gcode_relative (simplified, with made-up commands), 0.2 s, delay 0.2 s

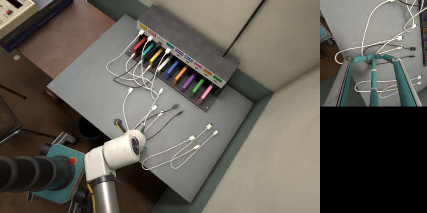R 309 -403 28, 35 -2 -94, 40 -90 17, 0, tips 0 -5 201, 3 4 201, -5 5 201. Base. Camera 180 -464 841, 32 3 -95, 33 -94 8

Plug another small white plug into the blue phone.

G91 G1 X-5.1 Y12.5 Z-0.4 A-0.2 B0.9 C-3.0 S0.0
